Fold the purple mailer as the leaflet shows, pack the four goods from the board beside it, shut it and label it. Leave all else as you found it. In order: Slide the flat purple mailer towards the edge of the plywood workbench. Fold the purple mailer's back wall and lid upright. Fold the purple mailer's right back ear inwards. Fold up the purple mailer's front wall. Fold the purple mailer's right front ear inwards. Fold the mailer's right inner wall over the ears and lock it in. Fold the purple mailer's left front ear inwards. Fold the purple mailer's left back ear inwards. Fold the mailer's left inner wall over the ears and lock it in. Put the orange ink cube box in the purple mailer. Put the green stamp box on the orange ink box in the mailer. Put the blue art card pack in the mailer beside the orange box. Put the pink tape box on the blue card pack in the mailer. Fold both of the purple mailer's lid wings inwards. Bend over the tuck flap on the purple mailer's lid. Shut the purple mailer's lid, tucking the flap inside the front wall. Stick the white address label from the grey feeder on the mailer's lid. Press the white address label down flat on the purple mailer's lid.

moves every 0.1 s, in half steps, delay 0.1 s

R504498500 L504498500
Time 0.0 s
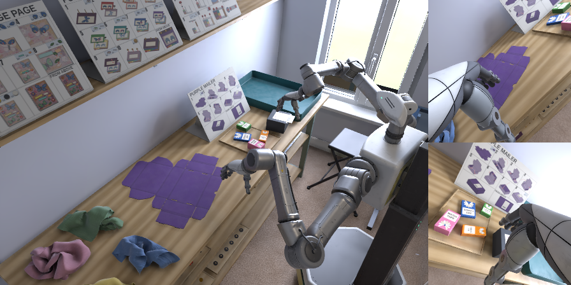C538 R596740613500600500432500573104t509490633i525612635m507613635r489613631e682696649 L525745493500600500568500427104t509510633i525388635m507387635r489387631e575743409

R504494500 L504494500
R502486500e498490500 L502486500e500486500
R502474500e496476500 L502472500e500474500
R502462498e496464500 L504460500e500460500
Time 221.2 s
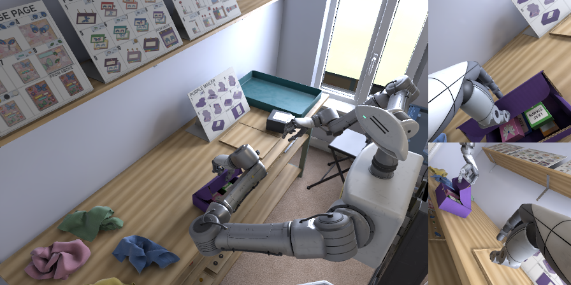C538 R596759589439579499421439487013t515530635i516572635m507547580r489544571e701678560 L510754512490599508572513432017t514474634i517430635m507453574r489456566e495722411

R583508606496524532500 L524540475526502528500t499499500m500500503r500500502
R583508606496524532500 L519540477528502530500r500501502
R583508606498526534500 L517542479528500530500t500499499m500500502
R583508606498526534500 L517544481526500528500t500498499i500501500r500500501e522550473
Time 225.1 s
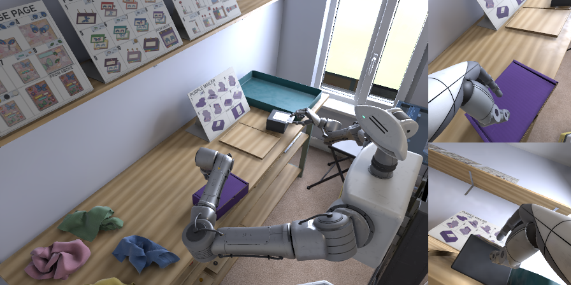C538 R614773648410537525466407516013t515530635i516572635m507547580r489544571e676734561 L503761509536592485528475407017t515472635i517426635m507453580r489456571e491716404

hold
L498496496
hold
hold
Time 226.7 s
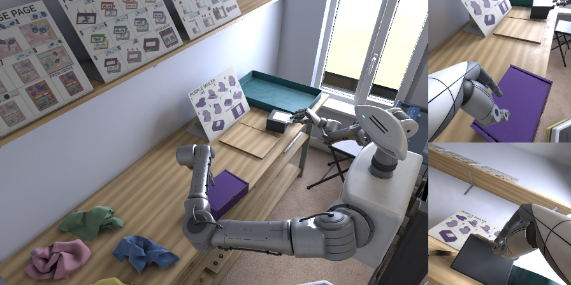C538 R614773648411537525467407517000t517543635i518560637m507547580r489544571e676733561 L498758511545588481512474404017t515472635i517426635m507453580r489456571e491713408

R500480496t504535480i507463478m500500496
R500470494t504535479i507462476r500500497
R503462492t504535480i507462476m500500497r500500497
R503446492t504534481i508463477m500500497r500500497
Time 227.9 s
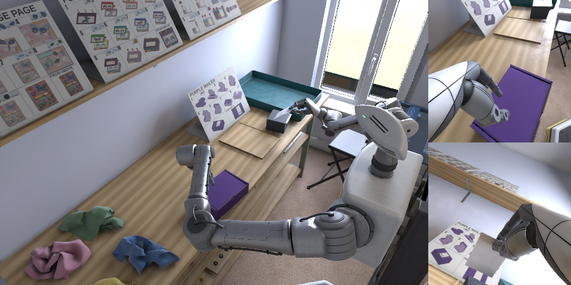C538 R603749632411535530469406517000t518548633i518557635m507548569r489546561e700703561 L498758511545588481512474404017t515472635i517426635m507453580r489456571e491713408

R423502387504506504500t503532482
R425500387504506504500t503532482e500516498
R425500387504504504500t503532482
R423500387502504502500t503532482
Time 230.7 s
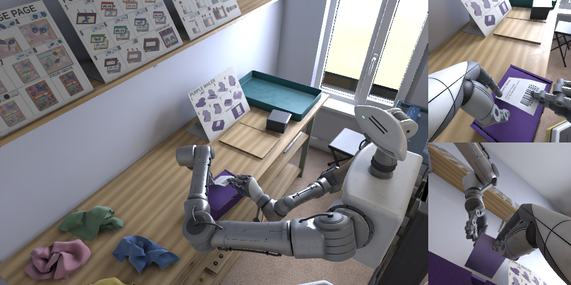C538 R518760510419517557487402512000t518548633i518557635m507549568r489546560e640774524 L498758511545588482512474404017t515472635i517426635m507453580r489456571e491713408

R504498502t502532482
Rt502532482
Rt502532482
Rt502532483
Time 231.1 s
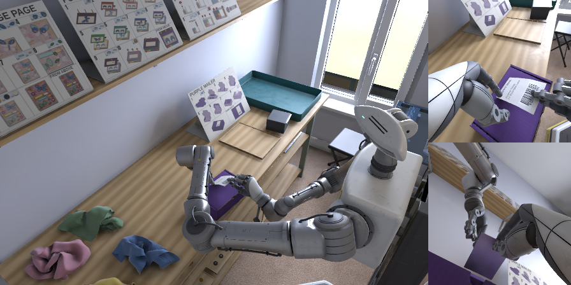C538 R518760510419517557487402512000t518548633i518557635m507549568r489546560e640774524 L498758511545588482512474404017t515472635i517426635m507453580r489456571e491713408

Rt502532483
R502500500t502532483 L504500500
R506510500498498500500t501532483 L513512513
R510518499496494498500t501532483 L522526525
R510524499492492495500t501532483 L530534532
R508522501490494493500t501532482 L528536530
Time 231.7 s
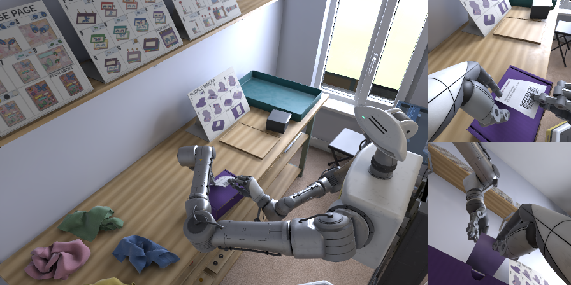C538 R519763510419519555486402513000t518548633i518557635m507549568r489546560e641774524 L500761513545588482512474404017t515472635i517426635m507453580r489456571e492715411

R504520500487496489500t501532482 L523534523
R502516498485498487500t501532482 L517530515
R502510498491500489500t501531482 L510526507
R502504496496500496500t501531483 L504522502
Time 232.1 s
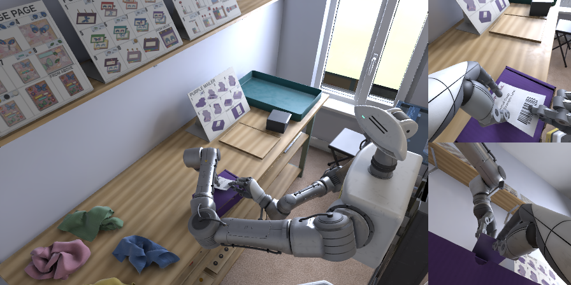C538 R519767510419529550479404521000t518548633i518557635m507549568r489546560e644774525 L504768519545587482511474404017t515472635i517426635m507453580r489456571e495719416

Rt501531483 L502518500
Rt501531483 L502518498
Rt501531483 L502520494498500500500i499497501
Rt501531483 L502520494
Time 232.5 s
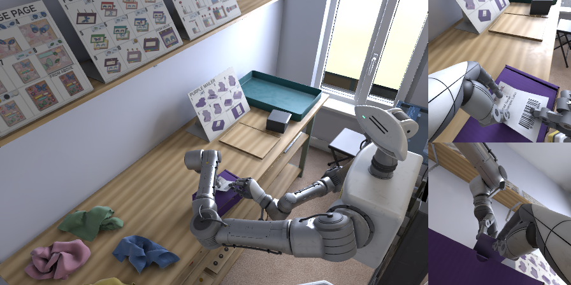C538 R520768510419531550478405523000t518548633i518557635m507549568r489546560e644774525 L504771520544588483512475404014t515472635i517430634m507453580r489456571e496720416

Rt501531483 L503520492i498494502
Rt501531483 Li498492503
Rt501531483 Li497490503
Rt501531483 Li497489503
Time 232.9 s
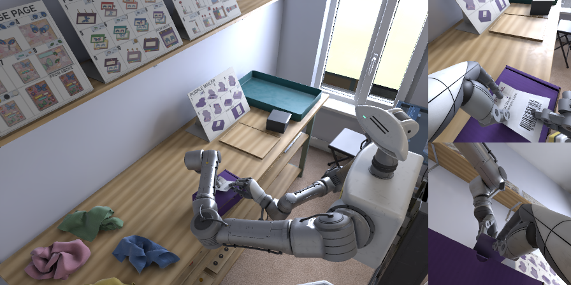C538 R520768510419531550478405523000t518548633i518557635m507549568r489546560e644774525 L504771520544588483512476404013t515472635i518432634m507453580r489456571e497721417

Rt501531483 Li497487503
Rt501531483i508461475 Li496486503
Rt501531483 Li496485503
R498498500t501531483 Li496484502
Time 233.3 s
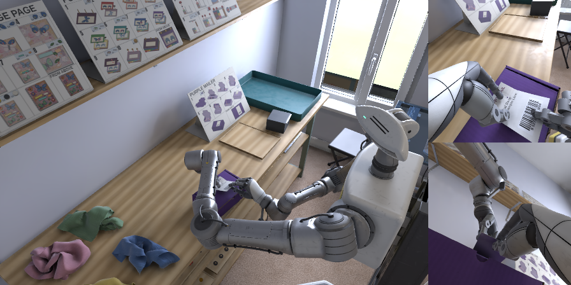C538 R520768510419531550478405523000t518548633i518557635m507549568r489546560e644774525 L504771520544588483512476404013t515472635i517432635m507453580r489456571e497721417

Rt501531483 Li496483502
Rt500531483 Li496482502
Rt500531483 Li496481502
Rt500531483 Li496480502
Rt500516493i504479490 Li496479502
Rt500501500i500499500 Li496478502
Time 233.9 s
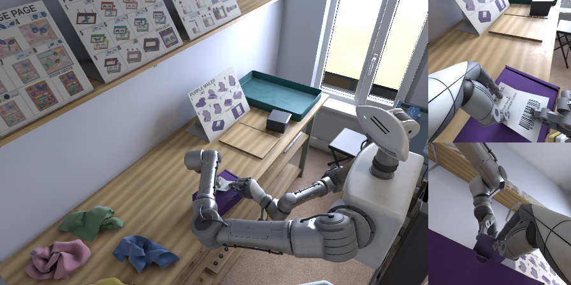C538 R520768510419531550478405523000t518548633i518557635m507549568r489546560e644774525 L504771520544588483512476404014t515472635i517431634m507453580r489456571e497721416

Rt500499500i500501500
Li495477502
Rt500499499i500500499 Li495476502
Rt500499500i500501500
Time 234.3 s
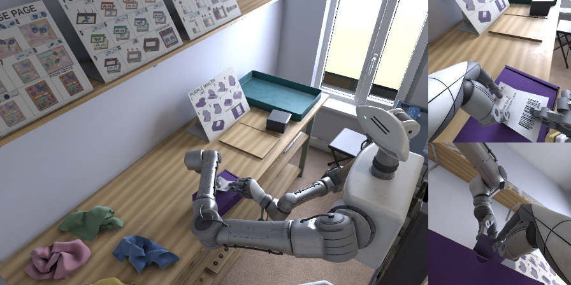C538 R520768510419531550478405523000t518546633i518559636m507549568r489546560e644774525 L504771520544588483511476404014t515472635i517430634m507453580r489456571e497721416

Rt499495500i500505500m500500501r500500501 Li495475502
R500500500t498488501i499509500m500500502r500498505 Li495474502
Rt498486501i499507500m500498507r500499506 Li495473502
Rt498487501m500499505r500499506
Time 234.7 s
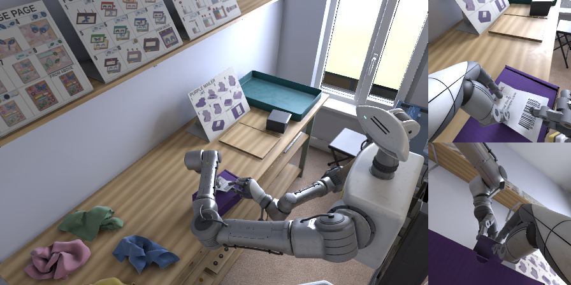C538 R520768510419531550478405523000t517541633i517564635m507549569r489546562e643774525 L504771520544588483511476404014t515472635i517430635m507453580r489456571e497721416

Rt499491501m499499507r500499506 Li495473501
Rm499500506 Li495472501
Rm500500505r500499503
hold
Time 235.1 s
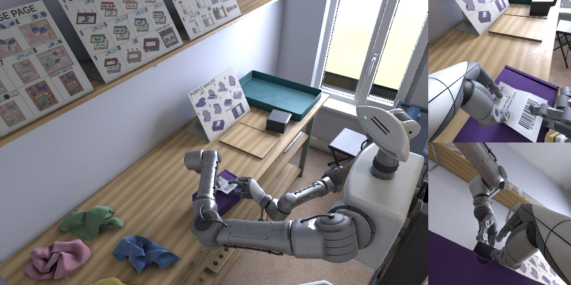C538 R519768510419531550478405523009t516532634i517568635m507547577r489544570e643774525 L504770520544588483511476404015t515472635i517429635m507453580r489456571e497721416

R502504500t499495501m500500501 Li495471501
R504504498m500500501
R506504496 Li494470500
R508504495t499495501
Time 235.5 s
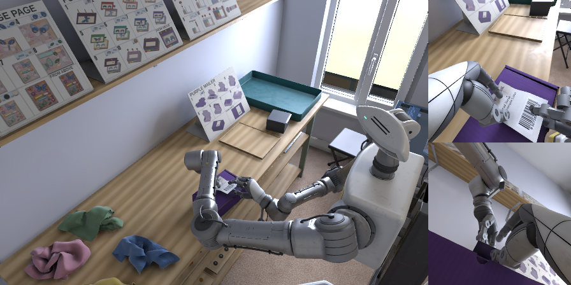C538 R520768509419531550478405523009t516532634i517568635m507547580r489543571e644774524 L504770520544588483511476404015t515472635i517429635m507453580r489456571e497721416

R513504491t499496501 Li494469500
R515504487t499496501
R519502483e508502499 Li494468500
R523502479t500497500 Li494467500
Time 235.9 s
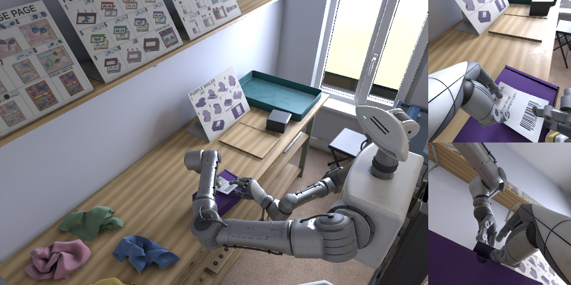C538 R521768509419531550478405523009t515532635i517568635m507547580r489543571e644774524 L504771520545588483511476404014t515472635i517430635m507453580r489456571e496721416

R528502474t500498500
R530500470
R526500474t500500499
hold
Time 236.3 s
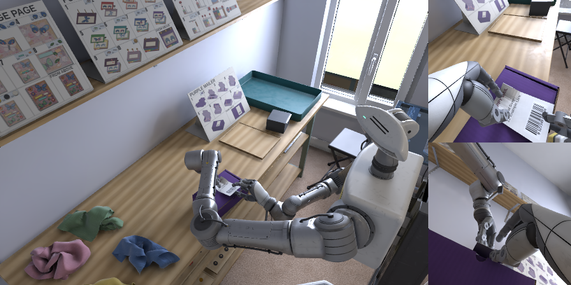C538 R524768506419531550478405522011t515530636i517568635m507547580r489543571e647775523 L505770520545588483511476404016t515472635i517426635m507453580r489456571e496721416

Rt500501499
Rt500501500 Li494475500
Rt500502500 Li494476500
Li494477500
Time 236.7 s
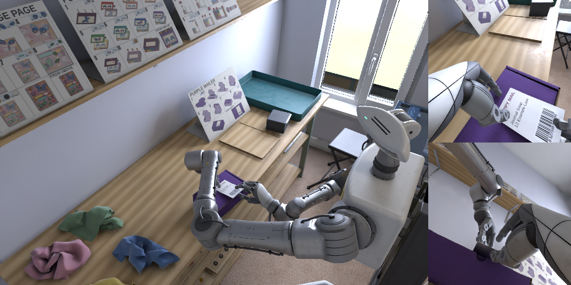C538 R527768503419531550478405523010t515531634i517568635m507547580r489543571e648776522 L505770520544588484511477403018t515472635i516423635m507453580r489456571e497721416

hold
R498502502t500501500 Li494477500
Li494478500
Rt500501500
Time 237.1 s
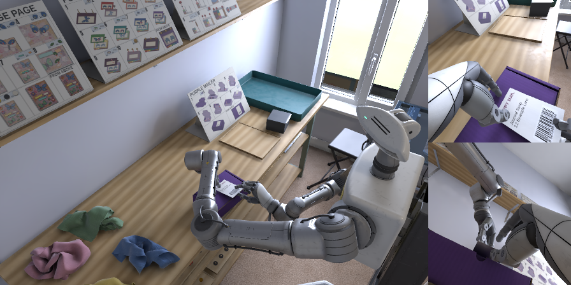C538 R526768503419531550478405523008t516533634i517568635m507547580r489543571e648776522 L505770520544588484511477403018t515472635i516424636m507453580r489456571e496721416

Li495478500
Li495479500
Rt501502500i500499500 L500524494
Rt501505500i500496500 L500514494
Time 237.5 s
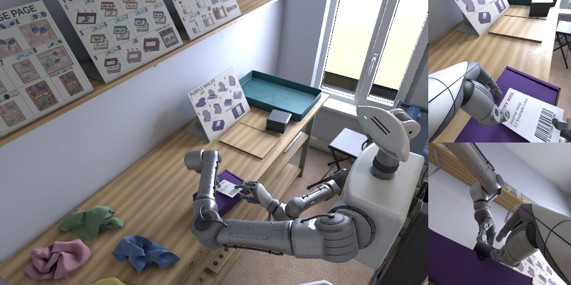C538 R526768504419531550478405523007t516534634i517568635m507547580r489543571e648776522 L505770520544588484511477403017t515472635i516424635m507453580r489456571e496721416

L501502492i495480501
Rt501505500i500495500 L503488492
Rt501504500i501495500 L502476494i495483500
Rt501504500i501495500 L506474496i497490500
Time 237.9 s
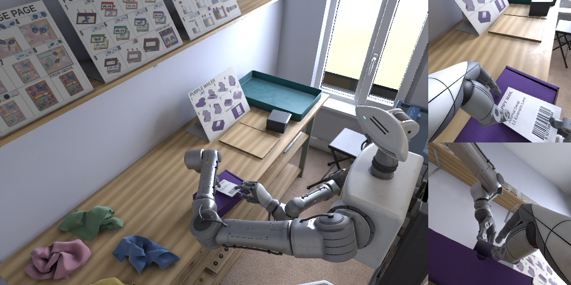C538 R526769504419531550478405523000t517540634i517563636m507547580r489543571e648776522 L504768519545588482511475404024t515472635i514412637m507453580r489456571e496719416

Rt501504500i501495500 L506476496i500508500
R504498498t500504500i500495500 Li503518499
Rt500500499i500498500 Li503518499
Rt500504498i501495498m500500499r500500499 Li502511499
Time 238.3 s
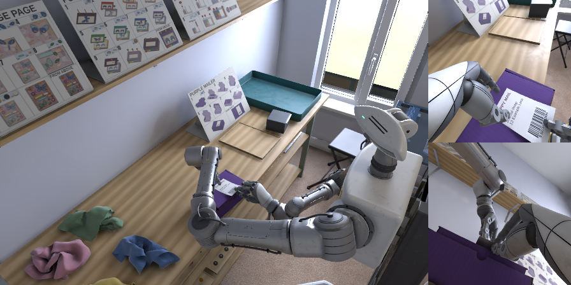C538 R526768504419531550478405523000t517543635i518558636m507547580r489543571e648776522 L505765519545588482512474404022t515472635i514415637m507453580r489456571e495718415

Rt501509497i502491496m500500496r500500497 L502500498
R498496502t501511497i502491496
R494494508t501511496i502490496m500500496r500500497
R487494513t500510497i501489496m500500497r500500497
